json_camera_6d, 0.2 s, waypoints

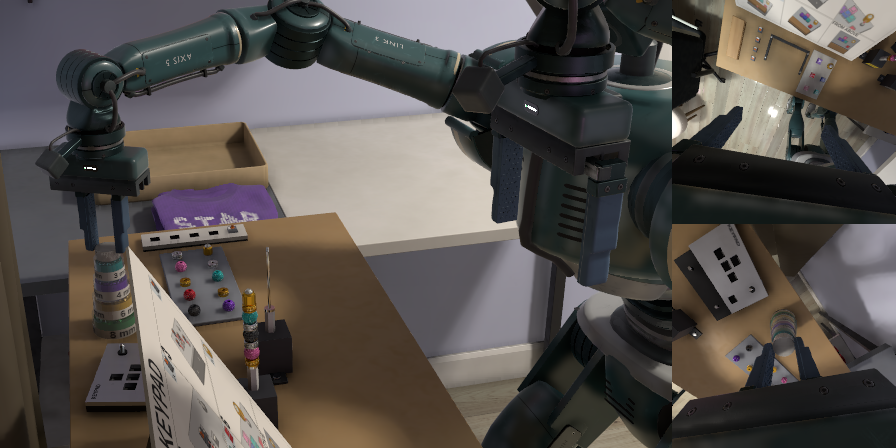R -287 21 1223, -1 91 42, -98 -8 16, 29. L 164 9 759, 0 91 42, -39 -38 84, 110. Base. Camera 654, 0 -91 -42
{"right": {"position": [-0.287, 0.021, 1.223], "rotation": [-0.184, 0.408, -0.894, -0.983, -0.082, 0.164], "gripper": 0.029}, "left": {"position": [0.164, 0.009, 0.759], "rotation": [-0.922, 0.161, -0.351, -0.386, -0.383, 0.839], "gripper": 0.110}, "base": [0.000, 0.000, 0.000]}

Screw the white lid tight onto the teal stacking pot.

{"right": {"position": [-0.289, 0.032, 1.226], "rotation": [-0.343, 0.393, -0.853, -0.939, -0.141, 0.313], "gripper": 0.020}, "left": {"position": [0.161, 0.010, 0.759], "rotation": [-0.922, 0.163, -0.350, -0.386, -0.383, 0.839], "gripper": 0.110}, "base": [0.000, 0.001, 0.001]}
